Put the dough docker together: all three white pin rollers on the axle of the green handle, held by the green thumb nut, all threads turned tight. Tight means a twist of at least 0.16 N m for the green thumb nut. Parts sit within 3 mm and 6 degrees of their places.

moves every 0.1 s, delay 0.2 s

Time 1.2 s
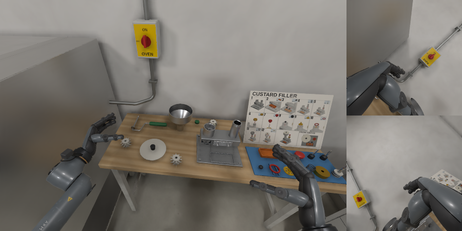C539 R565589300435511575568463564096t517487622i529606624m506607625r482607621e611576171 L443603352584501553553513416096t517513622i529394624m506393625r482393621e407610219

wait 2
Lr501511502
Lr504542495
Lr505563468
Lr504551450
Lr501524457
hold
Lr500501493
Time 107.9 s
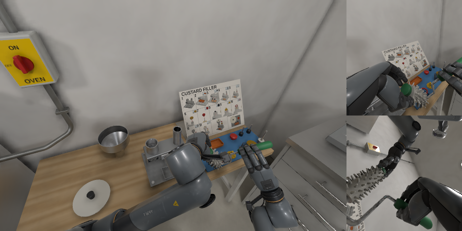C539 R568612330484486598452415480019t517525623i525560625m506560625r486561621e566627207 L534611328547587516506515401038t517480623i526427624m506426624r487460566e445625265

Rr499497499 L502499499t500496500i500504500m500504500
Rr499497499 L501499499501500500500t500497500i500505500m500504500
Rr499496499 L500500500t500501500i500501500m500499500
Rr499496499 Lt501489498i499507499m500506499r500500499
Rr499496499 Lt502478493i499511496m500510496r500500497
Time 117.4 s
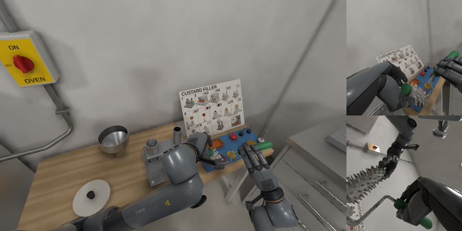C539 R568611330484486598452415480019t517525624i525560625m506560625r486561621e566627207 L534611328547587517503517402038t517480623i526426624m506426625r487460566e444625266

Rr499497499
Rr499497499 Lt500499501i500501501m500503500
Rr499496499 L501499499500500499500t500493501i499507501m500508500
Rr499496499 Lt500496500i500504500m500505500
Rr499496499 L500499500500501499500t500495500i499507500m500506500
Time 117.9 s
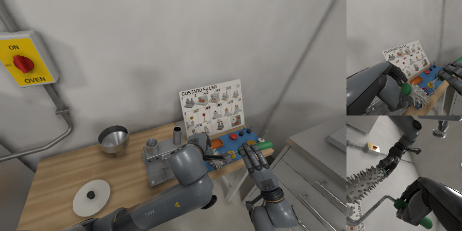C539 R568611330484486598452415480019t517525624i525560625m506560625r486561621e566627207 L534611328546587517507515401036t517479624i526426625m506428625r487460566e445625266

Rr499496498 Lt500495500i499507500m500506500
Rr499496498 Lm500501500
Rr499496499 L500500499t500495499i500503499m500503499
Rr499497499 Lt502482494i499508497m500508496r500500498
Rr499497499 Lt503475491i499512495m500513494r500500497
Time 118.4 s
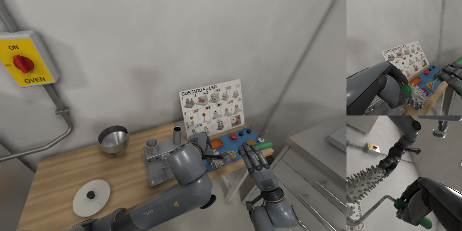C539 R568611330484486598452415480019t517525624i525560625m506560625r486561621e566627207 L534611328547587516506515401024t517475624i525434626m506434625r487460566e445625266

Rr499496499 Li499512496m500512495
Rr499496499 L500500500501500500500i499513496m500513495r500500497
Rr499496499 L500500500504506501500r500500497
Rr499496499 L499500499507512503500t502476492
Rr499496499 L499500499509516503500t502475492i499514496m500513495r500500497
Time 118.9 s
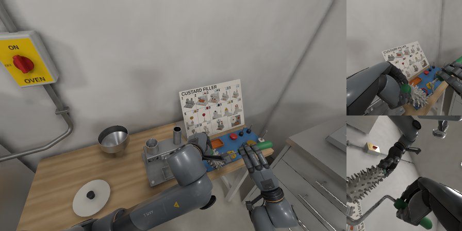C539 R568611330484486598452414480019t517525624i525560625m506560625r486561621e566627207 L534611328547587517503518402021t517472623i525435624m506435624r487460562e443624266

Rr499496498 L499500499509517503500
Rr499496498 L499500500509517503500t502473490i499515495m500514494r500499497
Rr499496498 L499500500509516503500t502472490
Rr499497499 L499500500507512502500t502470489i499516495m500515494
Rr499497499 L499499499504508501500t503468487i499518494m500516493r500499499
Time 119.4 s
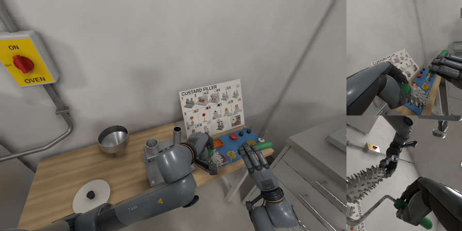C539 R568611330484486598452415480019t517525624i525560625m506560625r486561621e566627207 L534611328547587517472533410021t517472623i525435625m506436624r487459558e430621269

Rr499497499 L500499499503506501500
Rr499497499 L500500500503506501500r500499499
Rr499497499 L500500500503506501500r500499499
Rr499497499 L499500500503506501500
Rt504534487r499497499 L499500499505509502500
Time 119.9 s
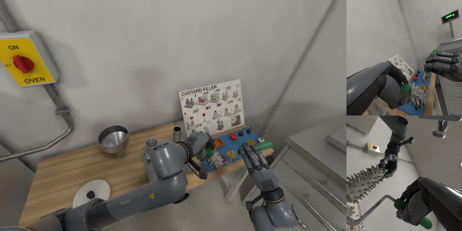C539 R568611330484486598452414480019t517525624i525560625m506560625r486561621e566627207 L534611328547586517460538417020t517472623i525435625m506435624r486458557e425618271

Rr499497499 L499500499507513503500
Rr499497499 L499499500506510502500
Rr499497499
Rr499497499 L500500499500501500500
Rr499497499 L500500499
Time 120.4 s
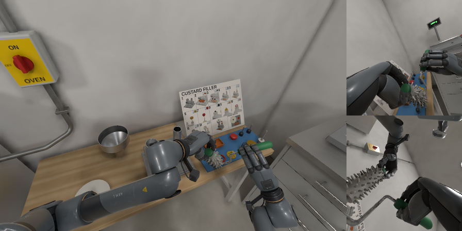C539 R568611329484486598452414480019t517525624i525560625m506560625r486561621e566627206 L534611328547586517447543427020t518472623i525435625m506436624r486457556e420614274

Rr499497499
Rr499497499
Rr499497499 Lt501469488
Rr499497499
Rr499497499 L499499499502504501500
Rr499497499 L499499499504508502500e488488509
Ri499483493r499497499 L499499500505509502500
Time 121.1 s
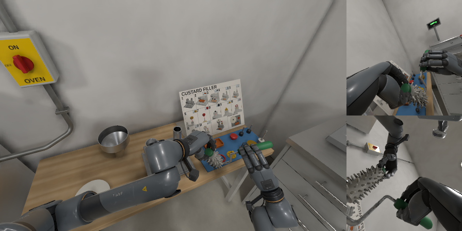C539 R568611329484486598452414480019t517525624i525560625m506560625r486561621e566627207 L534611328547587517447543427020t518472623i525435625m506436624r486457556e419614274

Rr499497499 L499500500505509502500
Rr499497499 L499500499504506501500
Rr499497499
Rr499497499
Rr499497499 L500500499500501500500t499469487
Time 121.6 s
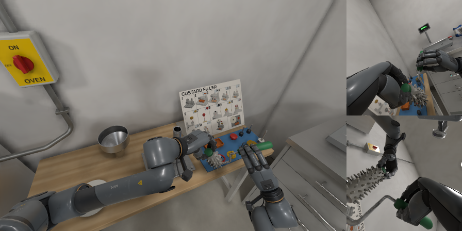C539 R568612329484486598452414480018t517525624i525560625m506560625r486561621e566627206 L534611329547586517437547438020t519472623i525434625m506436624r486457556e415609277

Rr499497499
Rr499497499
Rr499497499
Rr499497499
Rr499497499 L499500499500501501500
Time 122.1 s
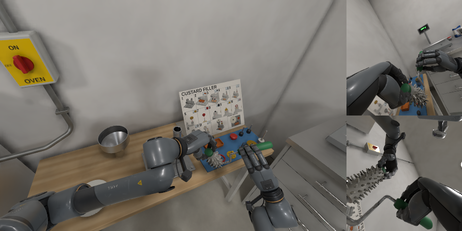C539 R568612329484486598452414480018t517525624i525560625m506560625r486561621e566627207 L534611329547586517437547438020t518471623i525434625m506436624r486457556e415609277

Rr499497499 L499500499501503501500
Rr499497499 L499500499503506501500
Rr499497499
Rr499497499 L499500500501502501500
Rr499497499
Rr499497499
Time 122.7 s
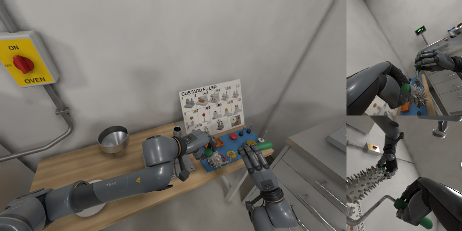C539 R568612329484486598452414480018t517525624i525560625m506560625r486561621e566627206 L534611329547586517434548442020t518471623i525434625m506436624r486457556e413607279

Rr499497499
Rr499497499 L499500498502505501500
Rr499497499 L500500498504508502500
Rr499497499 L500500498503506501500
Rr499497499
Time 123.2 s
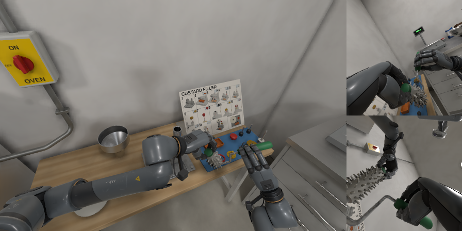C539 R568612329484486598452414480018t517525624i525560625m506560625r486561621e566627207 L534611329547587517430548447020t518471623i525434625m506436624r486457556e412605281

Rr499497499 Lt499470488
Rr499497499
Rr499497499
Rr499497499
Rr499497499
Rr499497499
Rr499497499 Lt498475491i499515495m500513495
Rr499497499 Lt499490497i500506498m500505498
Rr499497499 Lt500501500i500499500m500499500
Rr499497499 Lt500501500i500499500
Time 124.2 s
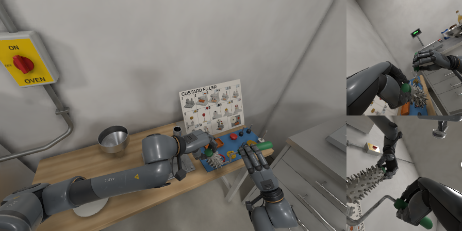C539 R568612329484486598452414480018t517525624i525560625m506560625r486561621e566627207 L534611328547587517429549449021t518472623i525434625m506435624r486457556e411604281

Rr499497499 Lt499501500i500499500m500498500
Rr499497499 Lt499502500i500499500m500498500
Rr499497499 Lt499504500i500496500m500495500r500500501
Rr499497499 Lt499510500i501490500m500489500r500501505
Rr499497499 Li501492500m500491500
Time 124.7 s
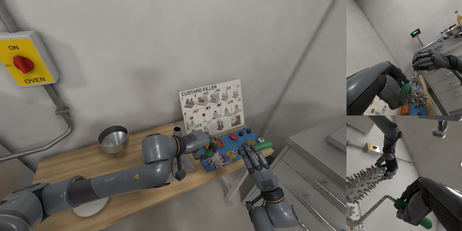C539 R568612330484486598452414480018t517525623i525560625m506560625r486561621e566627207 L534611328547587516429548449028t518475623i526430625m506431625r486457556e411604281

Rr499497499 Lt500505500m500495500r500501505
Rr499497499 Li500500499r500501505
Rt506534487r499497499 Lr500501505
Rr499497499
Rr499497499
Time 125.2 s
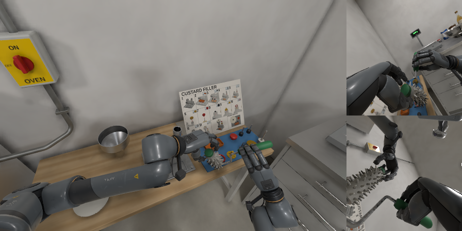C539 R568612330484486598452415480018t516525623i525560625m506560625r486562621e566627207 L534611328547587516429548449044t517483623i526423624m506423625r487459565e411604281

Rr499497499 L499499500t500501500i500499500m500499500
Rr499497499 L496494499
Rr499497499 L493487497501500499500t500502500i500498500m500498500
Rr499497499 L488479496500499497500
Rr499497499 L482474497500498495500
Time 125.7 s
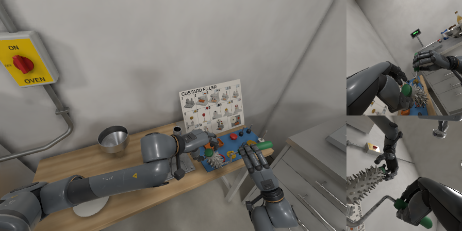C539 R568612330484486598452415480018t517525624i525560625m506560625r486562621e566627206 L532609328548586517429549449046t517484623i526422624m506422625r487459566e409603281

Rr499497499 L474473504500497493500
Rr499497499 L467475513501496490500
Rr499497499 L463481521502493487500
Rr499497499 L463488526504491486500
Rr499497499 L465496529506490487500
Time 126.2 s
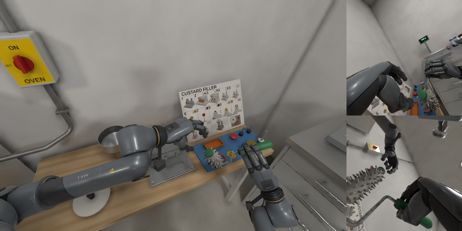C539 R568612330484486598452415480018t517525624i525560625m506560625r486562621e566627207 L518595332559578522442560445047t517485623i526421624m506421625r487459566e397598271

Rr499497499 L467502530507488488500
Rr499497499 L469507528508486491500
Rr499497499 L471510525509485495500
Rr499497499 L473510520509484498500
Rr499497499 L474510514508483501500
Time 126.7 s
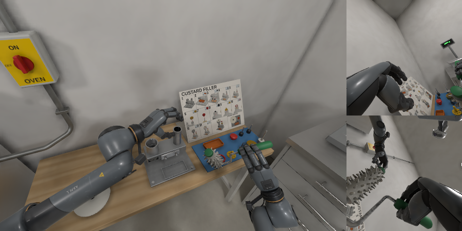C539 R568612330484486598452415480018t517525624i525560625m506560625r486562621e566627207 L500596348564562546466576445047t517485623i526421624m506421625r487459566e401609252

Rr499497499 L477507507507483503500
Rr499497499 L480503502505484504500
Rr499497499 L483499498504486504500
Rr499497499 L486498496503489504500
Rr499497499 L490498497502492503500
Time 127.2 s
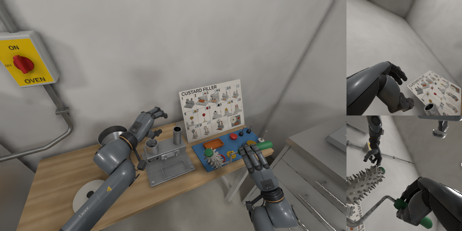C539 R568612330484486598452415480018t517525624i525560625m506560625r486562621e566627207 L487599352545558568478581446047t517485623i526421624m506421625r487459566e418621235

Rr499497499 L493499498501494502500
Rr499497499
Rr499497499 L499500499
Rr499497499
Rr499497499
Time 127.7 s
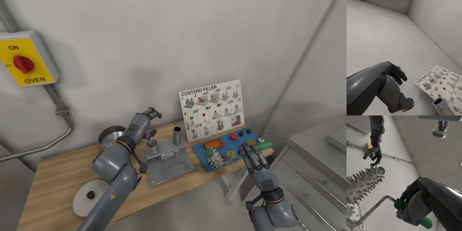C539 R568612330484486598452415480018t517525624i525560625m506560625r486562621e566627207 L484598351536558573480581445047t517485623i526421624m506421625r487459566e424623230

Rr499497499
R499495497r499497499
R499490494r499497499e505498492
R498485491r499497499e509496487
R497480488r499497499e507496485 L500499499
R497479488r499497499e501497486
R498481489i499484494r499497499
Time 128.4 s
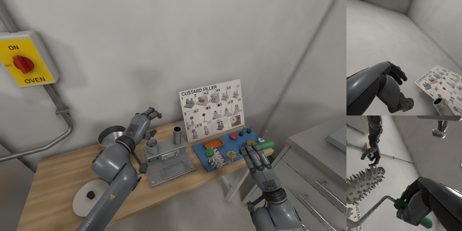C539 R567607327484486598452415480018t517525624i525560625m506560625r486561621e568626202 L484598351537558573480581445047t517485623i526421624m506421625r487459566e424623230

R498485491r499497499
R499489494r499497499
R499494497r499497499
Rr499497499
Rr499497499
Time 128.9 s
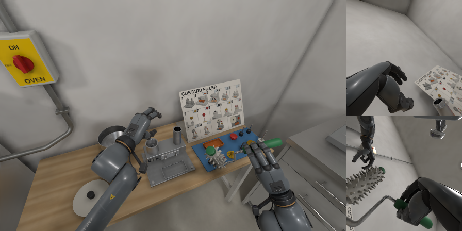C539 R567599322484486598452415480018t517525624i525560625m506560625r486561621e568625197 L484598351537558573480581445047t517485623i526421624m506421625r487459566e424623230

R500499500r499497499
Rr499497499
Rr499497499 B500500504
Rr499497499 B500500512
Rr499497499 B500500523
Rr499497499 B500500533
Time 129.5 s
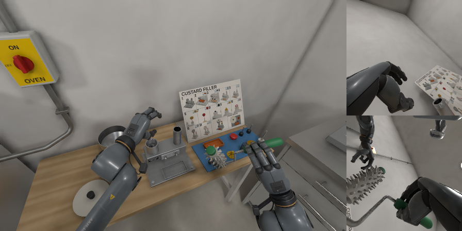C539 R567599322484486598452415480019t517525624i525560625m506560625r486561621e568625198 L484598351537558573480581445047t517485623i526421624m506421625r487459566e423623230

R498499500r499497499 L498500500 B500500542
Rr499497499 B500500550
R499499500r499497499 B500500557
Rr499497499 B500500563
Rr499497499 L499500499 B500500569
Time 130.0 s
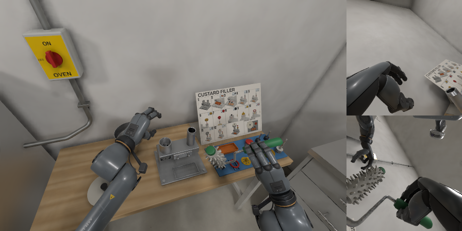C539 R566599322484486598452415480019t517525624i525560625m506560625r486561621e568625199 L484598351537558573480581445047t517485623i526421624m506421625r487459566e423623228

R499499500r499497499 B500500575
Rr499497499 B500500579
R499499500r499497499 L499499500 B500500581
Rr499497499 B500500582
Rt506534487r499497499 B500500583
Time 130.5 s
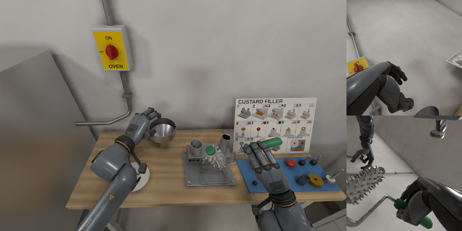C539 R566599322484486598452415480018t517525624i525560625m506560625r486561621e569625199 L483598351537558573480581445047t517485623i526421624m506421625r487459566e423623228

Rr499497499 B500500583
Rr499497499 B500500581
Rr499497499 B500500578
Rr499497499 B500500573
Rr499497499 B500500568
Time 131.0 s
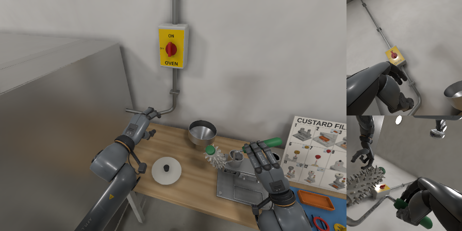C539 R566599322484486598452415480018t517525624i525560625m506560625r486561621e569625199 L483598351537558573480581445047t517485623i526421624m506421625r487459566e423623228

Rr499497499 B500500562
Rr499497499 B500500554
Rr499497499 L501500499 B500500546
R501500499r499497499 B500500538
Rr499497499 B500500529
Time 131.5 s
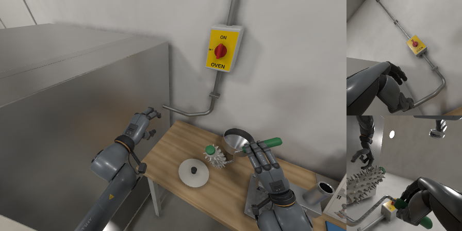C539 R566599322484486598452415480018t517525624i525560625m506560625r486561621e568625199 L483598351537558573480581445047t517485623i526421624m506421625r487459566e423623229

R501499499r499498499 B500500519
Rr499498499 L501500500 B500500509
R501499499r499498499
Rr499498500 L501499500
Rr499498500
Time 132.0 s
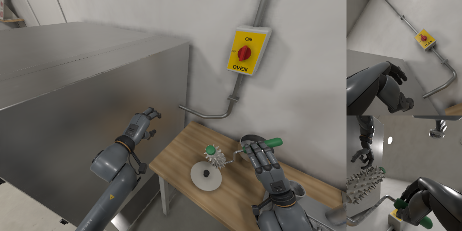C539 R566599322484486598452415480018t517525624i525560625m506560625r486561620e568625197 L484598351537558573480581445047t517485623i526421624m506421625r487459566e424623230

Rr499498499
Rr499497499
Rr499497499
Rr499498500
Rr499498499
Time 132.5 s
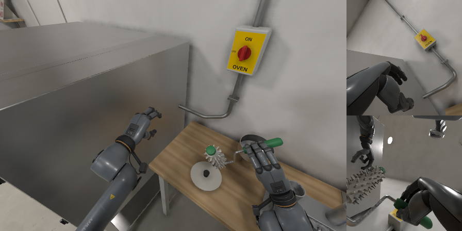C539 R567599322484486598452415480018t517525624i525560625m506560625r486561621e568625197 L484598351537558573480581445047t517485623i526421624m506421625r487459566e424623230

Rr499497499
Rr499497499
Rr499498499e509498497
Rr499498499e523494494
Rr499498499e532490493
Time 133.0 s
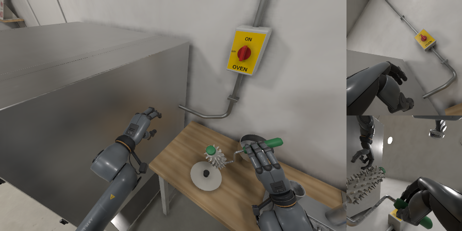C539 R567599322484486598452415480018t517525624i525560625m506560625r486561621e570624197 L484598351537558573480581445047t517485623i526421624m506421625r487459566e424623230

Rr499498500e534488494
Rr498498500e534487496
Rr499498500e533486497
Rr499497499e533484499
Rt505534487r499497499e532483501
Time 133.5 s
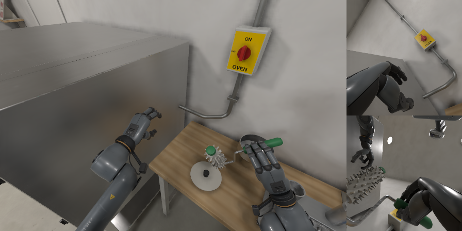C539 R567599322484486598452415480019t517525624i525560625m506560625r486562621e588618194 L484598351537558573480581445047t517485623i526421624m506421625r487459566e424623230

Ri499483493r499497499e531482503
Rr499497499e531480505
R499499500r499497499e531478507
Rr499497499e530477509
Rr499497499e529476511
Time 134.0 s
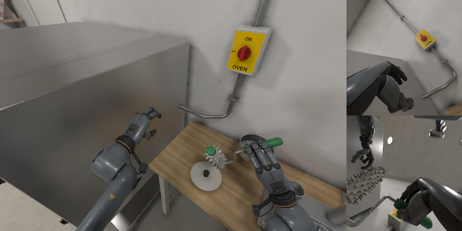C539 R567599322484485598452415480018t517525624i525560625m506560625r486561621e605608197 L484598351537558573480581445047t517485623i526421624m506421625r487459566e424623230

Rr499497499e527475513
Rr499497499e526473515
Rr499497499e525472518
R499500500r499497499e523471520
Rr499497499e520471521
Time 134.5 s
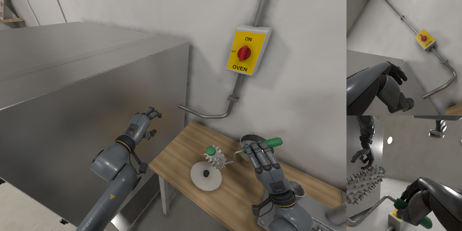C539 R567599322484486598452414480018t517525624i525560625m506560625r486561621e619594205 L484598351537558573480581445047t517485623i526421624m506421625r487459566e424623230

Rr499497499e517472522
Rr499497499e514474522
Rr499497499e512475522
R499499500499499500500r499497499e510476521
Rr499497499e508477520
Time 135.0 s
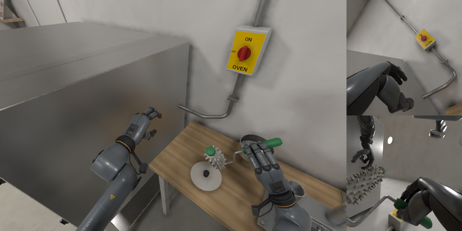C539 R566599322485485598452414480018t517525624i525560625m506560625r486561621e628579217 L484598351537558573480581445047t517485623i526421624m506421625r487459566e424623230

R499501501500501501500r499497499e503489517
R496506505500503503500r499497499
R491510512498505505500r499497499
R485513521498508508500t506534487r499497499
R479513531497510511500r499497499
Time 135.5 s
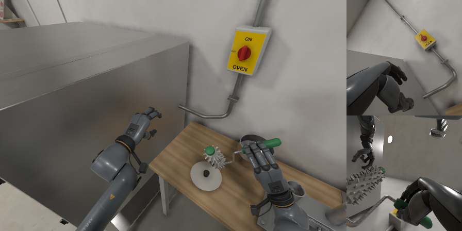C539 R566601324487486598454413482018t517525624i525560625m506560625r486561621e628578224 L484598351537558573480581445047t517485623i526421624m506421625r487459566e424623230

R474511540497512512500r499497499
R471508545496514512500r499497499
R471507547496515513500r499497499e460543535
R473507545495514513500r499497499
R475509542495514512500r499497499
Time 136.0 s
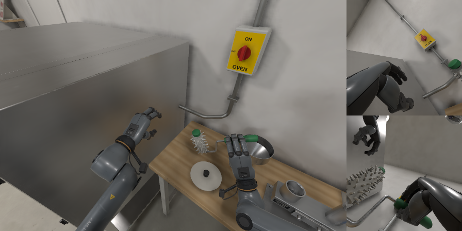C539 R554607343511492599470405495018t517525624i525560625m506560625r486561621e612602239 L484598351536558573480581445047t517485623i526421624m506421625r487459566e424623230

R479513538495515512500r499497499
R483516535495515512500r499497499
R488520530495515512500r499497499
R492524524495515513500r499497499e452509522
R495529517495514513500r499497499e457505518
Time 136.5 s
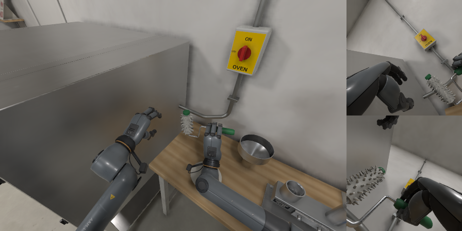C539 R544615364538505592492401509019t517525624i525560625m506560625r486561621e585615254 L484598351536558573480581445047t517485623i526421624m506421625r487459566e424623230

R499532511494511512500r499498499e466501515
R501533506492508511500r499498499e476500508
R502529503491505510500r499498499e485501502
R502526502490502509500r499498500
R502522501491500508500r498498500
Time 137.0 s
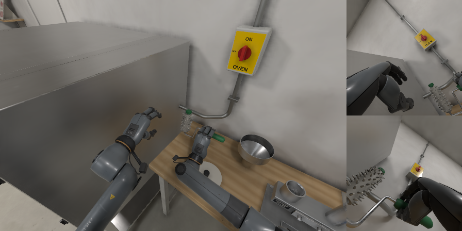C539 R543633371553525581515403520019t517525624i525560625m506560625r486562620e569616260 L484598351537558573480581445047t517485623i526421624m506421625r487459566e424623230

R501520501492500507500r498498500
R501519501493500507500r499497499
R501517501492499507500r499497499
R501515501492499507500r499497499
R501512501492500507500r499498499
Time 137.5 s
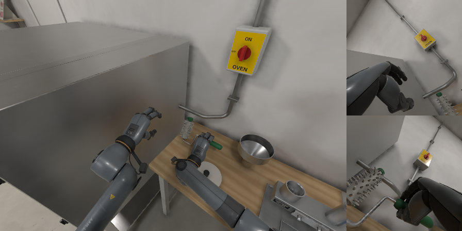C539 R544645372549545574528411535019t517525624i525560625m506560625r486562621e567617259 L484598351537558573480581445047t517485623i526421624m506421625r487459566e424623230

R501508501492500508500r499498499
R501505501491500508500r499498500
R501505501491500508500r498499500e505499500
R501505501491500508500i499483493r498498500
R501504501491500508500i499483493r499498500
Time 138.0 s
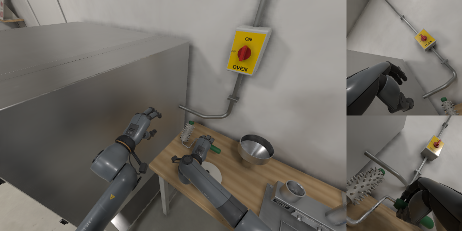C539 R544652373542563565539422549018t517525624i525560625m506560625r486561621e568618258 L484598351537558573480581445047t517485623i526421624m506421625r487459566e424623230

R501503501490500509500i499483493r499498500
R502502501490500509500r499498499
R502502501489499509500r499497499
R501502501489499510500i499482493r499498500
R501502501489499511500r499499500
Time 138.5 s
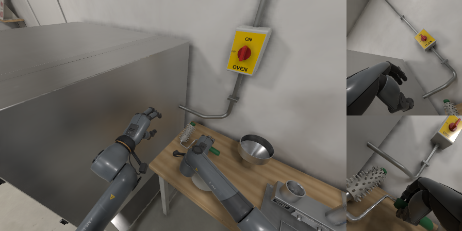C539 R545655373531579552550440562018t519525623i525561625m506560625r486560621e569618258 L484598351537558573480581445047t517485623i526421624m506421625r487459566e424623230

R501503500490499511500r499498500
R501504500491499510500t503533488r499498499
R501505500491499510500r499498499
R500504501491499510500r499498499e497499503
R500504500492500510500r499498500
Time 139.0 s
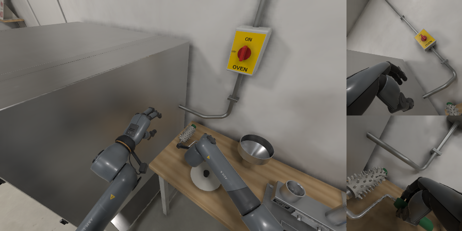C539 R545658373514592535558463572018t519525623i525561625m506560625r486560621e570617259 L484598351537558573480581445047t517485623i526421624m506421625r487459566e424623230

R499504499493500509500r499499500
R500504499493499508500t502533487r499498500
R500504499494499507500r499498499e496499503
R500504499494500506500r499497499e488502499
R500504499495500506500r499497499e484504498
